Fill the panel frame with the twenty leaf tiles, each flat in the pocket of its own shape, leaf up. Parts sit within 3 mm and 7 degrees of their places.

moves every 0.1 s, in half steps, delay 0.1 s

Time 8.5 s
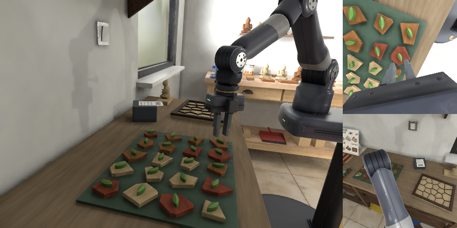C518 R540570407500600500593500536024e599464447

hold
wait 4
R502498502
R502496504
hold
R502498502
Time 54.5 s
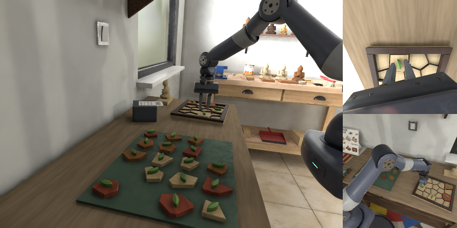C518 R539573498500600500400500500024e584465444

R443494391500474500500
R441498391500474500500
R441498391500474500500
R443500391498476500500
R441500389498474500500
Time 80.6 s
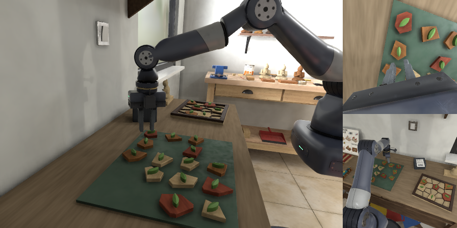C518 R479571414501600500593499536024e558478417

R468516433500480500500
R479522456498486500500
R489522476498492502500
R498514490
hold
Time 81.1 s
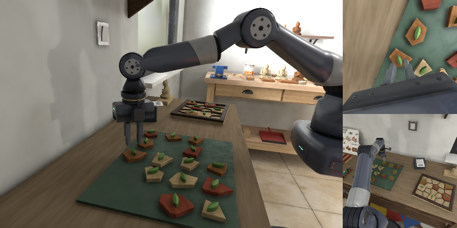C518 R473577400500600500587500549024e552490409

R502500500500500500500
R502498502
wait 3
R502498502
R502498504
hold
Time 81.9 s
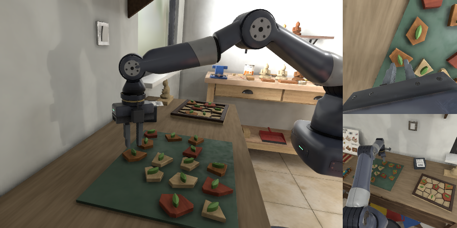C518 R473577400500600500587500549024e552491409

hold
hold
R502506502
R502516502
R502524502
R504522502
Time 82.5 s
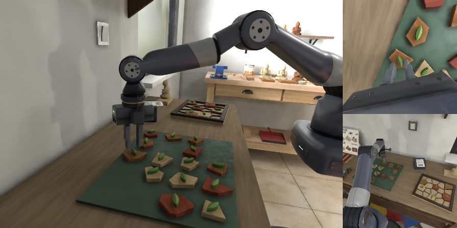C518 R473579400500600500587500549024e552492409

R502516502
R502510500
hold
hold
hold
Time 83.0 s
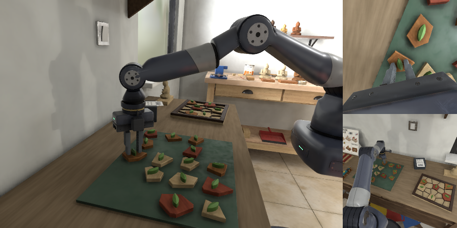C518 R473583400500600500587500549024e551494409

R502498502
hold
hold
R502498502500498500476
hold
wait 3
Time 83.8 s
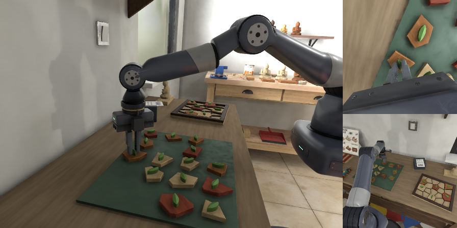C518 R473583401500600500587500550012e551494409

hold
R502488500
R502470500
R508450516
R519434544
R530438575498498500500
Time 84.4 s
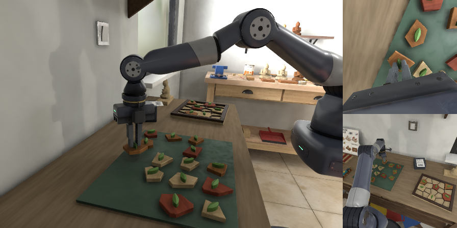C518 R474574404500600500587500550012e554486411

R540462599
R545484611500496500500
R547494615
R547498615502496500500
R547498613
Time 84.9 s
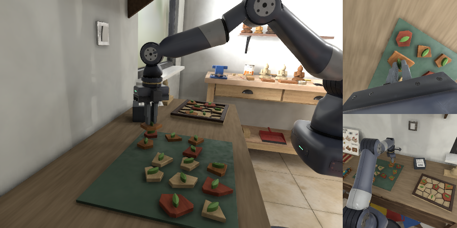C518 R484569431500600500585500552012e560474423

R547498615500496500500
R547498617500496500500
R547498615
R545498613502496500500
R545498615
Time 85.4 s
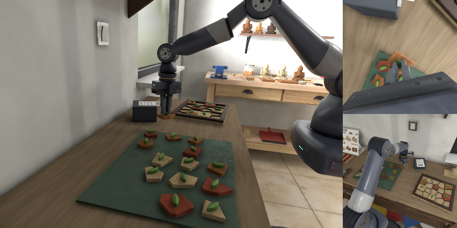C518 R498569465499600500583500555012e568468442

R547498615500496498500
R547498613
R545498613500496500500
R547498615
R547500613502496500500
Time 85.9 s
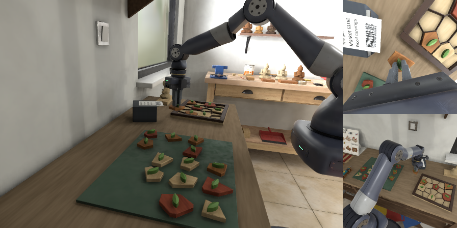C518 R510569496500600499581500558012e574470458

R547500613
R545498613500496500500
R545498613
R547498615502496500500
R547500611
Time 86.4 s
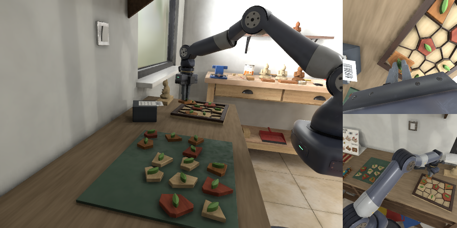C518 R520569524500600499580500560012e578477470

R542502605502498500500
R536508589500498500500
R530518569500498500500
R521522546
R511522526502498500500
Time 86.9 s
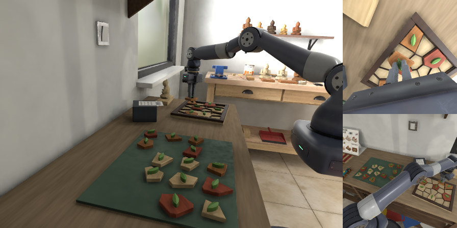C518 R530572549500600499578500562012e583493484

R504514512
R502506502
hold
R502498498
hold
hold
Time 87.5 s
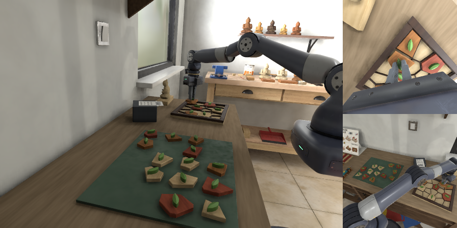C518 R531575551500600500578500563012e583499487

hold
hold
R502496496
hold
R500498496
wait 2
R502508498
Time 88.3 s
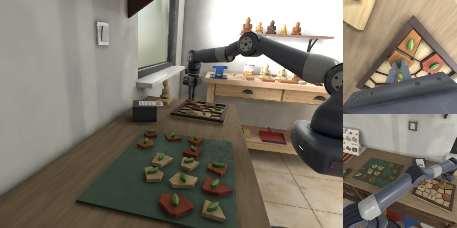C518 R531575551500600500578500563012e583498486

R500520498
R500526498
R500524500500498502500
R502518500
R502512498
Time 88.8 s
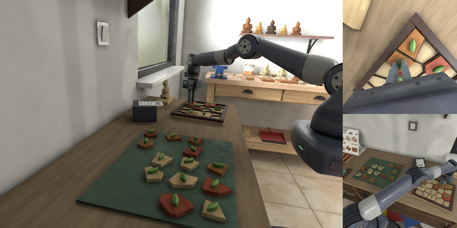C518 R531581551500600500577500564012e582501487

hold
hold
R502500498
hold
hold
R502500498500500500512
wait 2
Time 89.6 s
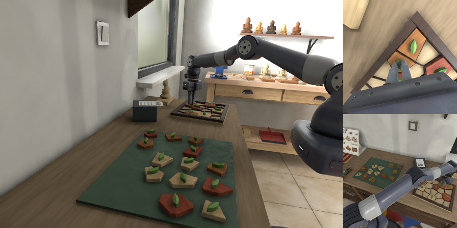C518 R531582551500600500577500564020e582501487

hold
R502488500
R502470498
R495454476500496500500
R487446440500486500500
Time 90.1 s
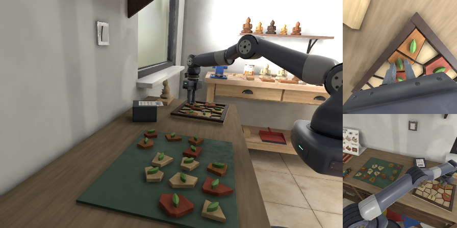C518 R531580551500600500577500564024e583500487

R480454408500476500500
R475476389500472500500
R473492381500472500500
R473496377500470500500
R475496379500470500500
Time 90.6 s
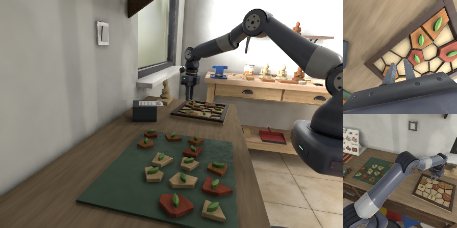C518 R525571526500600500562500578024e581477473

R473498377498470500500
R473498381498470500500
R473498379500470500500
R475498379500470500500
R475498379498470500500
